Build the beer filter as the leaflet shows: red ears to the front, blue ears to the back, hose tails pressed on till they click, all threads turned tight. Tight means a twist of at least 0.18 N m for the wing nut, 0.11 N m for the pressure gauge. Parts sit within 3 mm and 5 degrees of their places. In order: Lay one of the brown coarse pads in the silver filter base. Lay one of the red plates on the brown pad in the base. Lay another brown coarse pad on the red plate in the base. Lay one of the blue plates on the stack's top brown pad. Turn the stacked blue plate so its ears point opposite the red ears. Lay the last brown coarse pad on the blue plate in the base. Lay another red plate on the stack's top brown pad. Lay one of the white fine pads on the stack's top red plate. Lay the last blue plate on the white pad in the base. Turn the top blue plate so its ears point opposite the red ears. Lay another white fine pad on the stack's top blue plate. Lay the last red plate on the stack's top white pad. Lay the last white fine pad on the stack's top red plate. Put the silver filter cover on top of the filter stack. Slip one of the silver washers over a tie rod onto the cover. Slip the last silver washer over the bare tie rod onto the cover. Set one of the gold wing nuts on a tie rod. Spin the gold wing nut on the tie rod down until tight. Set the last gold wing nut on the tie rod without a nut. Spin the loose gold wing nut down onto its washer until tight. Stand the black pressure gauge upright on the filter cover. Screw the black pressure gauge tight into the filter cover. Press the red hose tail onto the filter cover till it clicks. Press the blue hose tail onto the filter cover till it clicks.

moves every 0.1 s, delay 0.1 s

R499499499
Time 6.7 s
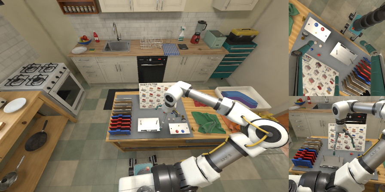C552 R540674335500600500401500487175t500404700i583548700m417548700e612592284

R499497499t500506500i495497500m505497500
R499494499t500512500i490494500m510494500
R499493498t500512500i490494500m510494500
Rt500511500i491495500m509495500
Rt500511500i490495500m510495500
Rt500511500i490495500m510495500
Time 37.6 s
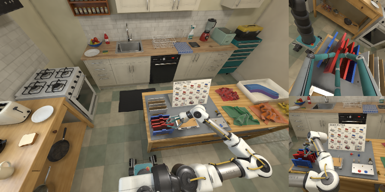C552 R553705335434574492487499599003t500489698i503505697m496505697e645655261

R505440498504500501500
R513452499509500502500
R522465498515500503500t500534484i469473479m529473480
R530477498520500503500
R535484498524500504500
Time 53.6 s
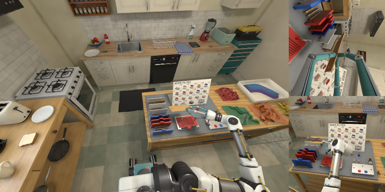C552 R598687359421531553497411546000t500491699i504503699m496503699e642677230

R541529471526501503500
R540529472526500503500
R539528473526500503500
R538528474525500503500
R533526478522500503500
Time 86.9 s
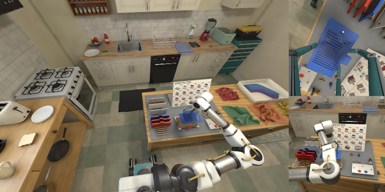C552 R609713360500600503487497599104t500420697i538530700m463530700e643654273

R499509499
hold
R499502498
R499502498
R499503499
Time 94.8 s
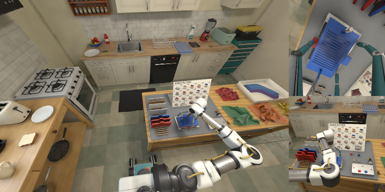C552 R609732360500600503487497599164t500404700i574542699m427543699e643656272

R499482499
R499468499
R499456498t500504499i496498500m504497500
R499448499t500510499i491495500m509494500
R498445499500500501500t500511499i490494500m510494500
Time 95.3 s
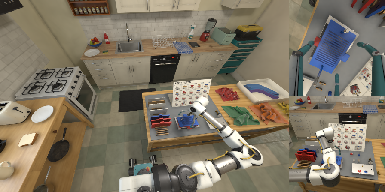C552 R609722360500600503487497599158t500408700i571541700m429541700e643655272

R496445502t500512500i490494500m510494500
R490451506500500503500t500513500i490494500m511494500
R482461512499500505500t500513500i489494500m511494500
R474472518499500507500t500512500i489494500m511494500
R467480524498500509500t500512500i489494500m511494500
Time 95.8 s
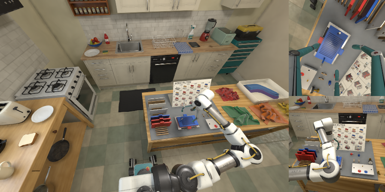C552 R606704362496600503487497599118t500429699i554531699m446531699e641653278

R463485528498500510500t500513500i489494500m510494500
R462488529498500511500t500512500i490494500m510494500e487494533
R461489529499500511500t500512500i490494500m510494500e486493531
R461489529499500512500t500512500i490494500m510494500
R461490529499500512500t500512500i490494500m510494500
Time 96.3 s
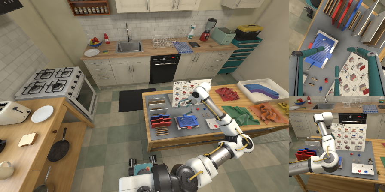C552 R591699373483598500488498599080t500448699i538522699m462522699e635650290

R462491529499500512500t500512500i490494500m510494500
R463493528499500512500t500512500i490494500m510494500
R466495528499500513500t500512500i490494500m510494500
R468498527498499513500t500512500i490494500m510494500
R470501527498499514500t500512500i496498500m504498500
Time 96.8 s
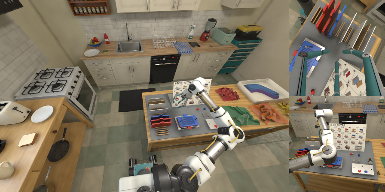C552 R576696384467594498488498599043t500468699i523513699m478513699e629649301

R472503526498500514500t500512500i496498500m504498500
R472503526498500515500t500503499i495497499m505497499
R473504525498500515500t500509497i483490495m517490495
R472504525498500515500t500501500i499500500m501499500
R472504526499500515500t500510498i492495497m508495497e479506524
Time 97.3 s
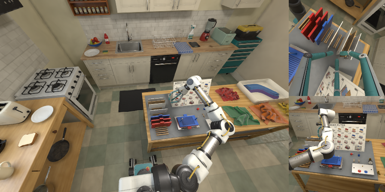C552 R565697394449586494487500599012t500483698i509505697m492505697e621652311

R472504526499500515500t500498502i508504503m492505503
R473506525499500514500
R473510523498500513500
R476517518498500511500
R480524512499500508500
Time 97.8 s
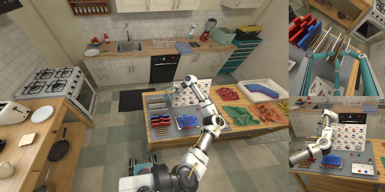C552 R553699403434575491487500599022t500482699i516509700m485509700e612655319

R486526506m499500500
R491521502
R495514500
hold
hold
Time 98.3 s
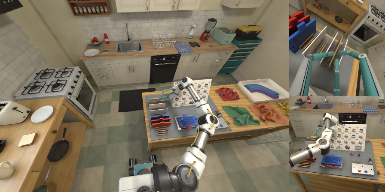C552 R549707406430571491487500599023t500482700i516509700m484509700e611659321

hold
hold
R498503498
R498508497
R496517497
R495524497
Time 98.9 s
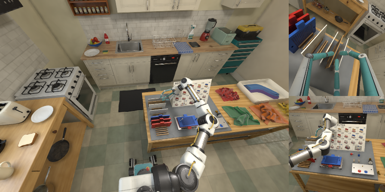C552 R548710406430571491487500599023t500482700i516509700m484509700e611660320

R492526497e497509502
R490523497t500503500i497499500m503499500
R491515497t500505500i495498500m505497500
R493508497t500505500
Rt500505500i495497500m505497500
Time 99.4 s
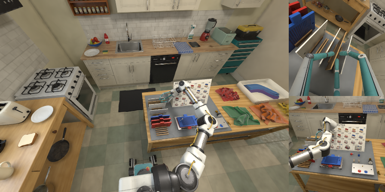C552 R546718405430571491487500599016t500486700i512507700m487507700e611663320

Rt500505500i496497500m505497500
Rt500505500i496497500m505497500
Rt500505500i495497500m505497500
Rt500500499i499499500m505497500
Rt500503499i498498499m502498499
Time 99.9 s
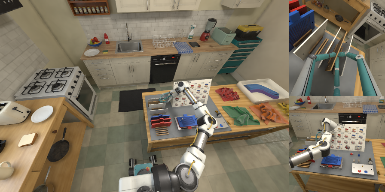C552 R545719405430571491487500599004t500491700i507505700m493505700e611663320

Rt500508497i492494496m507494496
Rt500514495i486491493m513491492
Rt500515494i483490492m517489491
R499492498t500515494
R499484498i485490493
R499468499t500514495m515489493
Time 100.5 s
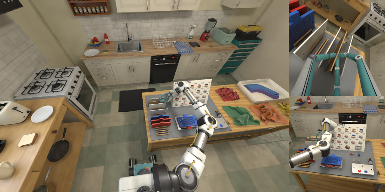C552 R545718405430571491487500599000t500492699i505504699m496504699e611663320

R499454499
R499442499
R499436498e496475504
R501435496501500501500e499476500
R505440492503500501500e505478495
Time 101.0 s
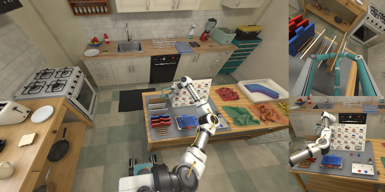C552 R545698405430571491487500599000t500492699i505504699m496504699e611655320

R514451484509500502500e522487480
R524464475515500502500e539495462
R533476467520500503500
R539485462523500503500
R541490460524500504500
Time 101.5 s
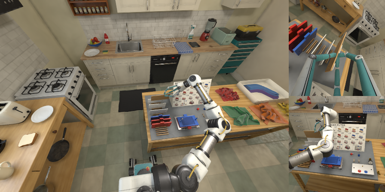C552 R555684398428569505488481597000t500492699i505504699m496504699e625653306

R541492459525500504500
R541492459525500504500
R542492459526500503500m514489493
R542493459526500503500
R542494459526500503500
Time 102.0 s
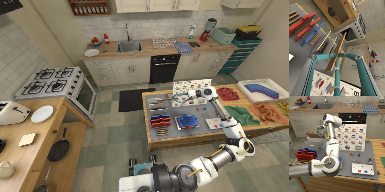C552 R571681385424560527490448585000t500492699i505504699m496504699e641654276

R541497460525501503500
R541501460525501503500
R542509461525500503500e505494428
R542515461525500504500e501498434
R542521461525500504500e498504441
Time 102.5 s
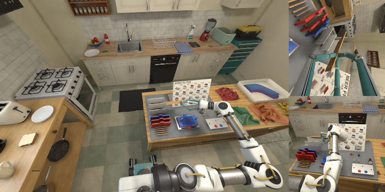C552 R587682372422543545494423563000t500492699i505504699m496504699e646651247

R542525461526500504500e496515446
R543527461526500503500e495529453
R544528461527500503500e493546456
R543528461526500503500e489559463
R542529462526500503500e484572468
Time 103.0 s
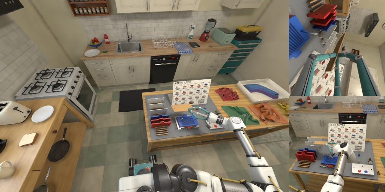C552 R605690359421521557499406533000t500492699i505504699m496504699e644663228

R540529463526500503500e480577476
R538528464525500503500e476580485
R532527469521500503500e476573495
R525524476517500502500e477562501
R515518485511500501500i485489493m513489494e483545507
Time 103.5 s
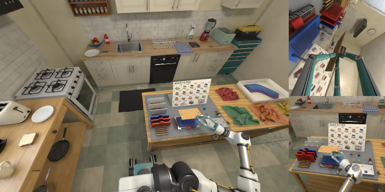C552 R619700346421499561504400503000t500492699i505504699m496504699e635691220

R507512492e488531508
Re494517507
Ri485490493m516490492
R499500499500500500500
hold
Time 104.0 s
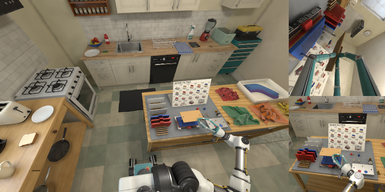C552 R622703344421495561504400497000t500492699i505504699m496504699e632699221

hold
R499505499501500501500e497509506
R499512500e492519509
R499518500
R498520500501501501500
R498516500
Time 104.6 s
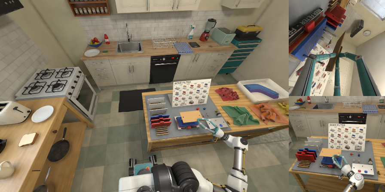C552 R622707344421494561505400496000t500492699i505504699m496504699e630704222

R498512500
R498506500501500500500
R498503499
R499501498
hold
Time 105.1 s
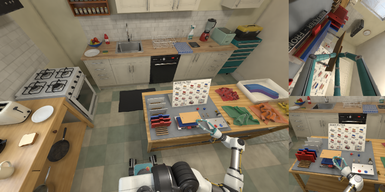C552 R621711345421493561506400495000t500492699i505504699m496504699e629706223

R500500499
hold
hold
R498499500
R498501500
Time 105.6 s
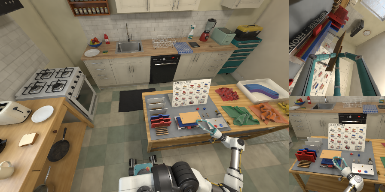C552 R622711344421493561506400495000t500492699i505504699m496504699e629706223

R498502499
R499502499
hold
Rm515489492
R499499499
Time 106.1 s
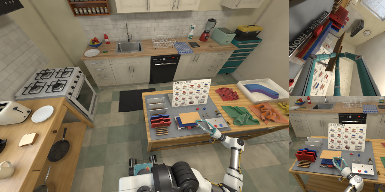C552 R622712345421493561506400495000t500492699i505504699m496504699e628706223

hold
hold
R499499499t500507498i492495497m508494497
R499500499t500501500i500500501m501500500
R499502499499500499500t500499500i501500500m499500500
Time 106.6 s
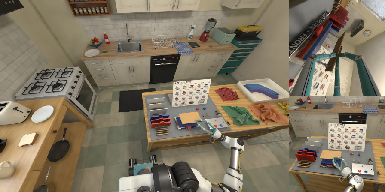C552 R622713344421493561506400495002t500491699i505505700m495505700e628706223

R498503499498500498500t500498499i501500499m499500499
R498504500496500495500t500498499i502500499m498500499
R497505500494500492500t500498500i502501500m498501500
R496506501490500488500t500491500i510505500m491505500
R496507502488500485500t500487500i512506500m488506500
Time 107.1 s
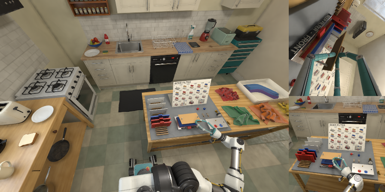C552 R621715345421502561499400501011t500486699i509507699m492506699e630703222

R495508503486500482500t500490500
R495509503486500482500t500496501
R496510502486500482500t500501501m498501501
R498510499488500485500
R503507496491500488500t500501500
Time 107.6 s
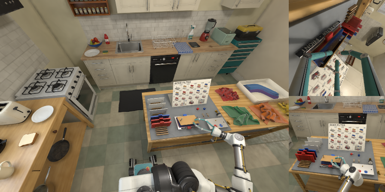C552 R620721345424531558476405519032t500477700i519512699m481512700e635691220

R507505492494500492500
R511501489
R513500488
R512499490
R508498492
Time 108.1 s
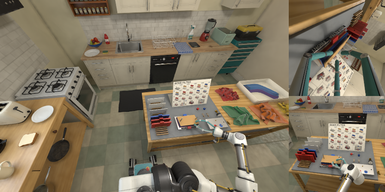C552 R625723342427539556469408523032t500477700i519512699m481512700e636688219

R504499495
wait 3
R499498499
hold
R499497499t500503500i499499501m502498500
R499491499497501500500t500504499i497498499m504497498
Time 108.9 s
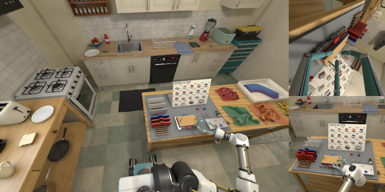C552 R626723341427539556469408523032t500478700i519512699m481512700e636688218

R498482498493502500500t500508498i491494498m510494497
R498466496487503500500t500501500i498499500m502499500
R495453495481504500500i501500501m498501501
R485446496476504501500e512466507
R472447499473505501500e512467511
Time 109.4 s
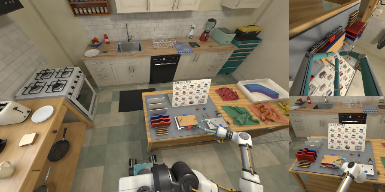C552 R626714340429546553470412537023t500482699i515509699m485509699e638680218

R456455504473505501500
R445463507473505501500
R437469509473505501500
R434471509474505501500
R433473510474505501500e511478539
